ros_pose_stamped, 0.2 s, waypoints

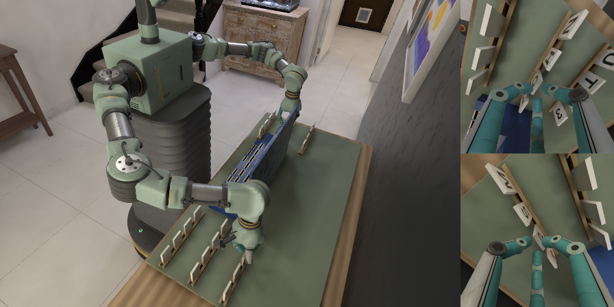R 597 -330 85, 5 0 -100, -49 87 -2, 19, tips 0 -18 147, 15 9 146, -15 9 146. L 492 329 89, 5 0 -100, 50 86 3, 19, tips 0 18 146, 15 -9 146, -16 -9 146. Base. Camera 704 -700 804, -33 67 -67, 88 48 4
right_pose: {position: {x: 0.5971, y: -0.3304, z: 0.0853}, orientation: {x: -0.256, y: 0.966, z: -0.005, w: 0.024}}
right_gripper: {position: 0.0193}
right_thumb: {thumb_x: 0.0000, thumb_y: -0.0181, thumb_z: 0.1468}
right_index: {index_x: 0.0151, index_y: 0.0086, index_z: 0.1462}
right_middle: {middle_x: -0.0151, middle_y: 0.0086, middle_z: 0.1462}
left_pose: {position: {x: 0.4922, y: 0.3289, z: 0.0892}, orientation: {x: 0.262, y: 0.965, z: 0.007, w: 0.026}}
left_gripper: {position: 0.0192}
left_thumb: {thumb_x: 0.0000, thumb_y: 0.0177, thumb_z: 0.1462}
left_index: {index_x: 0.0150, index_y: -0.0086, index_z: 0.1464}
left_middle: {middle_x: -0.0156, middle_y: -0.0087, middle_z: 0.1464}
base: {forward: 0.0000, left: 0.0000, turn_left: 0.000}

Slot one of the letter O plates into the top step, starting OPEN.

right_pose: {position: {x: 0.5985, y: -0.3299, z: 0.0779}, orientation: {x: -0.256, y: 0.966, z: -0.008, w: 0.025}}
right_gripper: {position: 0.0194}
right_index: {index_x: 0.0154, index_y: 0.0089, index_z: 0.1463}
right_middle: {middle_x: -0.0154, middle_y: 0.0089, middle_z: 0.1463}
left_gripper: {position: 0.0196}
left_index: {index_x: 0.0152, index_y: -0.0088, index_z: 0.1465}
left_middle: {middle_x: -0.0159, middle_y: -0.0088, middle_z: 0.1465}
base: {forward: 0.0001, left: -0.0001, turn_left: 0.000}
